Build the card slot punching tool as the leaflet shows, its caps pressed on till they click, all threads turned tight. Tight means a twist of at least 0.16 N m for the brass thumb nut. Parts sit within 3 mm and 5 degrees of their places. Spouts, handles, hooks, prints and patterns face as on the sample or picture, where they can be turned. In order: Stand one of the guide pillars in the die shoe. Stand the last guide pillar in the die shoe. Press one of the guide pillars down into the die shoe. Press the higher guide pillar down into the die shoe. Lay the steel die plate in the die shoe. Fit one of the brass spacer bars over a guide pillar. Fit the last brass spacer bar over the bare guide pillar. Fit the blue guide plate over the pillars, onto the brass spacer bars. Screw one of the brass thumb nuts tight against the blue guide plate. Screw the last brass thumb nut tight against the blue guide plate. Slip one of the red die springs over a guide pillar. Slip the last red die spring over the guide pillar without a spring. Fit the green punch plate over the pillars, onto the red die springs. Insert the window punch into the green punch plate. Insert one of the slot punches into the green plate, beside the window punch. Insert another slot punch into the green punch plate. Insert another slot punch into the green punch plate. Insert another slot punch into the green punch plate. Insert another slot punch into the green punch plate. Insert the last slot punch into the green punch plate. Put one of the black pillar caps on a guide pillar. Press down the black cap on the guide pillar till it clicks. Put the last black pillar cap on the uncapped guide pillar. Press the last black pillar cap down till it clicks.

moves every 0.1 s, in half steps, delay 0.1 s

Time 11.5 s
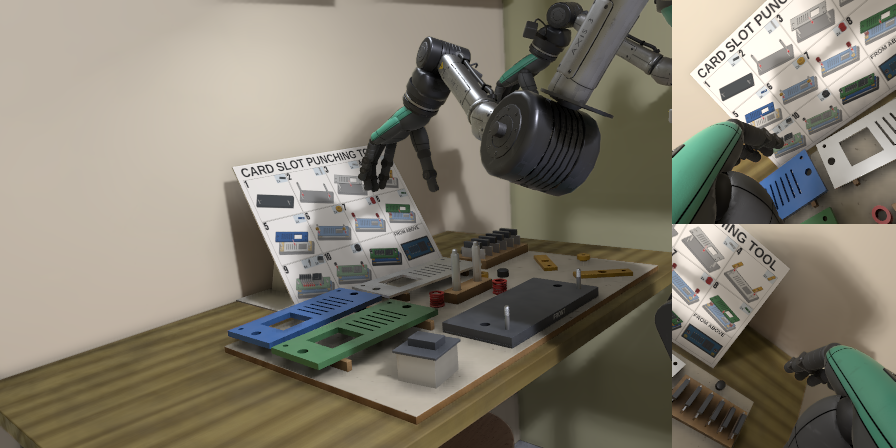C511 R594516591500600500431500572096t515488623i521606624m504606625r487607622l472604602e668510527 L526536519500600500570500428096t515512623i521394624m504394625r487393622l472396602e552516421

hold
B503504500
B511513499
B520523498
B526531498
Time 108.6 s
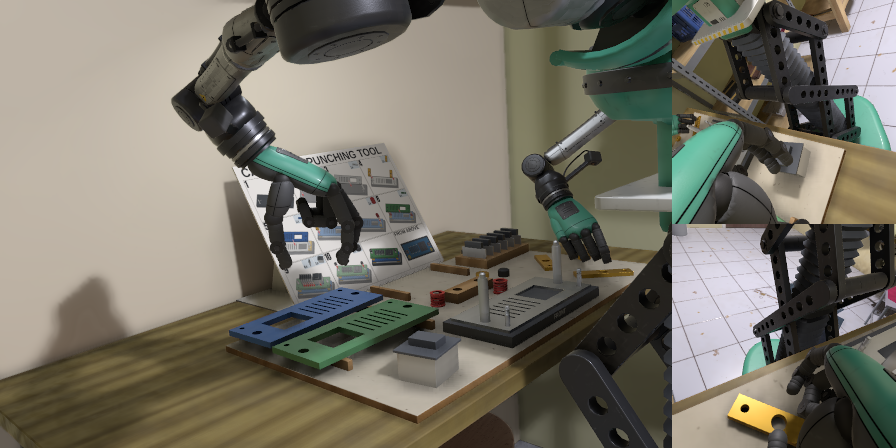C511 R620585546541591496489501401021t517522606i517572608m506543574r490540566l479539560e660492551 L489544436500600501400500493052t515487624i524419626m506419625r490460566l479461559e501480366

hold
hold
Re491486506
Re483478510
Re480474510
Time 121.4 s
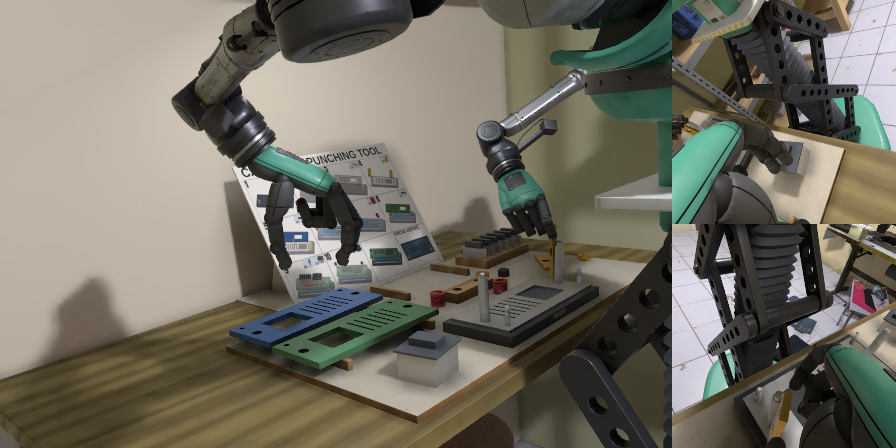C511 R591566529541591492481500402030t516516607i516578608m506543574r490540566l478539560e643482555 L489544436499600500400499493052t515487624i524419626m506419625r490460566l479461559e501480366

R502500501500490500500t500504499i500496499m500500497r500500498l501501498
R502500501500492500500t501504499i501496500m500500501r500500501l501500500
R502500501500494500500t500502500i500498500m500500501r500500501
R500500500500496500500t500504499i500497499m500500499r500500499l500500499
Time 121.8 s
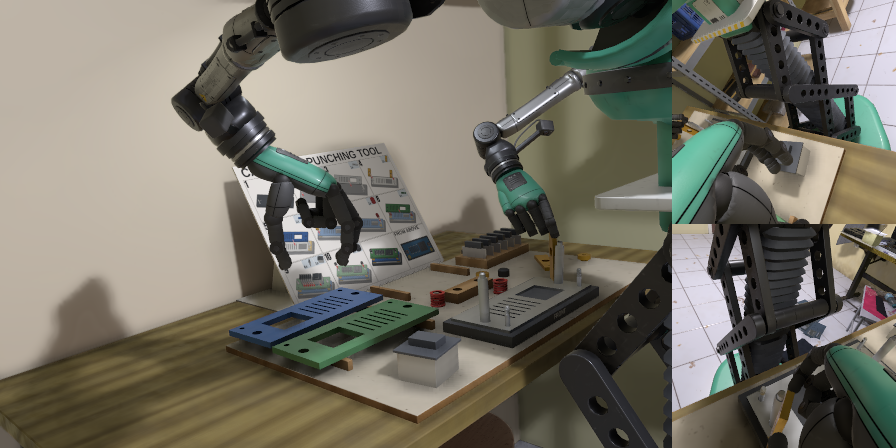C511 R591566529541591494487500401023t516520606i517573607m506543573r490540565l479539559e642482555 L489544436499600500400499493052t515487624i524419626m506419625r490460566l479461559e501480366

Rt500499500i500499500m500500501r500500501l500500501
Rt500501500i500497500m500500499r500500499l500500499
Rt501499501i500499501m500500501r500500501l500500501
Rt501506500i500496500m500500501
Rt501510500i500495500
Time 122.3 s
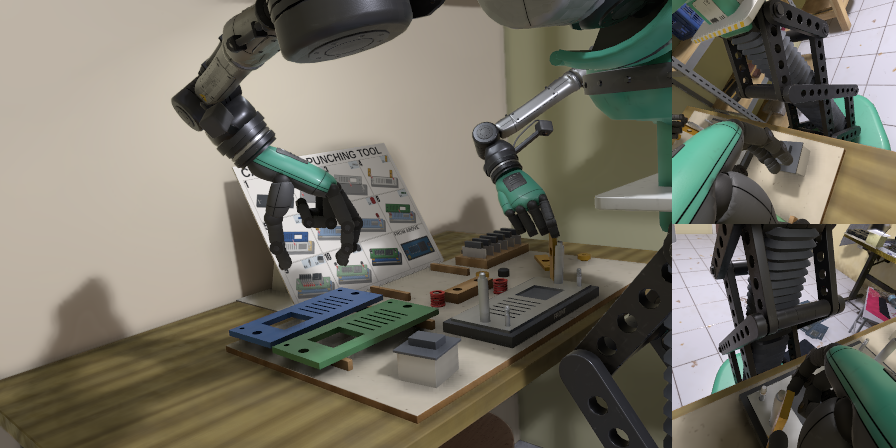C511 R591566529541591495489500401021t516521607i517571608m506543573r490540566l479539559e641482555 L489544436499600500400499493052t515487624i524419626m506419625r490460566l479461559e501480366

Ri501495500
Rt500501500i500495500
Rt500495499i500499499
Rt500498499i501497499m500500498r500500498l501500498
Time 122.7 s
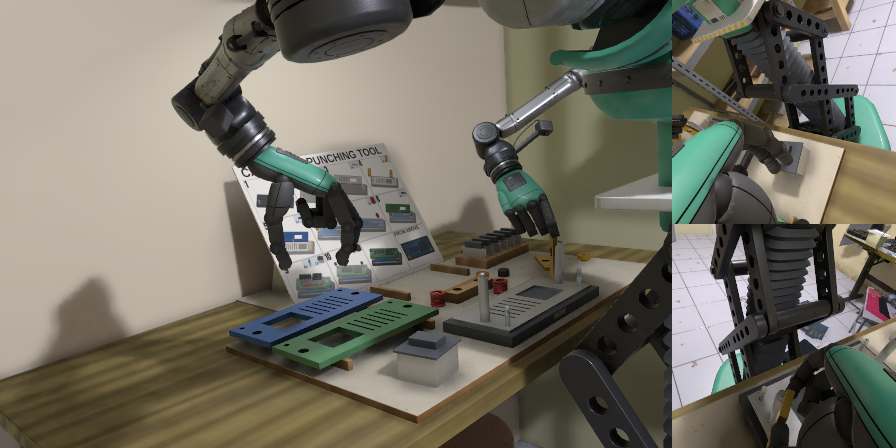C511 R591566529541591495488500401012t517527607i517566608m506543574r490540566l478539560e641482555 L489544436499600500400499493052t515487624i524419626m506419625r490460566l479461559e501480366

Rt500502498i500497498m500500497r500500497
Rt500504499i500496499m500500497l501500497
Rt500504499i500496499m500500497r500500497
Ri501495499m500500497r500500497l501500497
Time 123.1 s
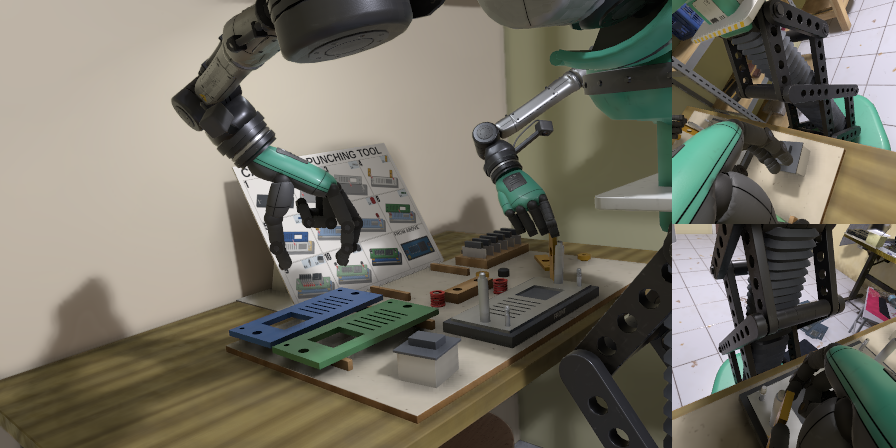C511 R591567529541591495488500401012t517527606i518565607m506543571r490540563l479539557e641482555 L489544436499600500400499493052t515487624i524419626m506419625r490460566l479461559e501480366

Rm500500497r500500497
Rt500503499m500500497r500500497l500500498
R502498501m500500497r500501497l500500498
R504494508e502488501
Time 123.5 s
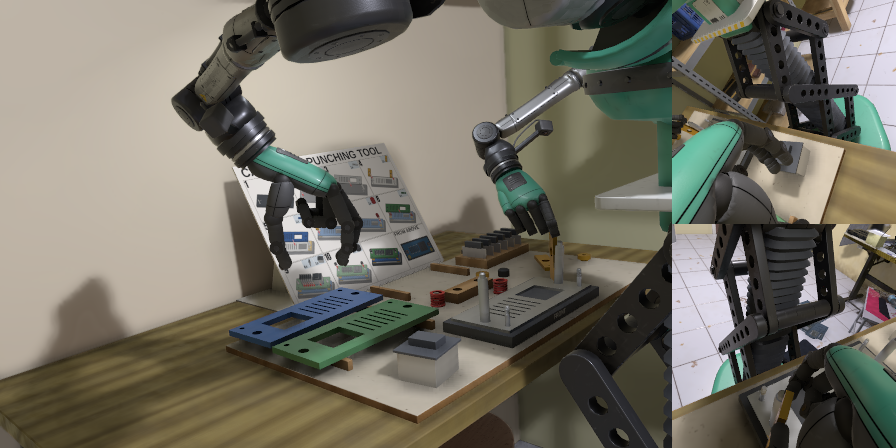C511 R591566529541591495488500401011t517528606i518565608m506543567r490540560l479539554e641482555 L489544436499600500400499493052t515487624i524419626m506419625r490460566l479461559e501480366

R508488516i501494498m500500497r500501498l500501498
R513490527
R518496533
R520500537m500501498r499501499l500501499
